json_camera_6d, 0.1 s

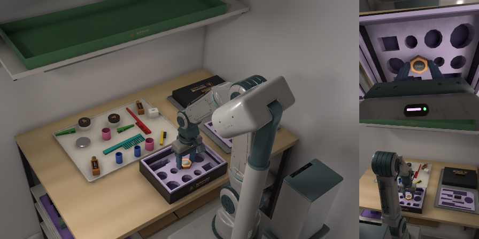R 22 165 1556, -5 77 64, -80 36 -49, 51. Base. Camera 1145, 4 -77 -63
{"arm": {"position": [0.022, 0.165, 1.556], "rotation": [0.603, 0.534, -0.593, -0.796, 0.356, -0.489], "gripper": 0.051}, "base": [0.000, 0.000, 0.000]}

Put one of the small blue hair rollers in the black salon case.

{"arm": {"position": [0.022, 0.153, 1.547], "rotation": [0.603, 0.534, -0.593, -0.796, 0.356, -0.489], "gripper": 0.051}, "base": [0.000, 0.000, 0.000]}
